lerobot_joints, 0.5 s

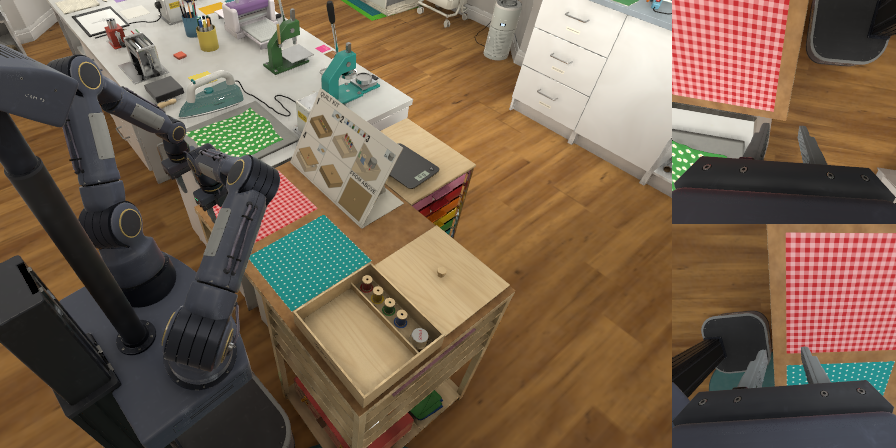R joints -36 75 34 73 -54 66 -3, 348 240 125, 5 0 -100, 100 0 5, 48. L joints 36 20 1 115 -29 35 -103, 344 419 126, 4 0 -100, -100 0 -4, 41. Torso joints 574. Base. Camera -42 -715 1156, 45 50 -74, 74 -67 0
{"right_j1.pos": -36.4, "right_j2.pos": 75.2, "right_j3.pos": 34.5, "right_j4.pos": 73.5, "right_j5.pos": -53.7, "right_j6.pos": 65.8, "right_j7.pos": -2.7, "right_grip.pos": 44, "left_j1.pos": 35.8, "left_j2.pos": 20.5, "left_j3.pos": 1.4, "left_j4.pos": 114.6, "left_j5.pos": -28.5, "left_j6.pos": 34.5, "left_j7.pos": -102.7, "left_grip.pos": 37, "t1.pos": 573.9, "forward.pos": 0.0, "left.pos": 0.0, "turn_left.pos": 0.0}

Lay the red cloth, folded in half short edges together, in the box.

{"right_j1.pos": -35.5, "right_j2.pos": 75.5, "right_j3.pos": 34.4, "right_j4.pos": 73.0, "right_j5.pos": -53.7, "right_j6.pos": 65.8, "right_j7.pos": -3.8, "right_grip.pos": 44, "left_j1.pos": 34.4, "left_j2.pos": 21.5, "left_j3.pos": 1.2, "left_j4.pos": 113.6, "left_j5.pos": -29.1, "left_j6.pos": 35.1, "left_j7.pos": -101.1, "left_grip.pos": 37, "t1.pos": 573.7, "forward.pos": 1.0, "left.pos": 0.0, "turn_left.pos": -4.2}
